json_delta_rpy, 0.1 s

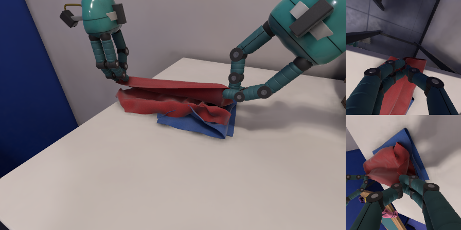R 450 57 72, 0 58 -81, -34 -76 -55, 0, tips 0 3 142, 12 0 146, -12 3 148. L 465 306 48, 10 -5 -99, 96 25 8, 0, tips 0 6 146, 12 -5 147, -12 -4 148. Base. Head 26 35. Camera 187 38 192, 73 36 -58, 44 -90 0

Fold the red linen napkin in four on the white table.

{"right": {"position": {"x": -3.1, "y": -0.2, "z": -2.4}, "rotation": {"roll": -0.3, "pitch": 0.1, "yaw": 0.0}}, "left": {"position": {"x": -2.4, "y": 0.1, "z": -1.7}}}
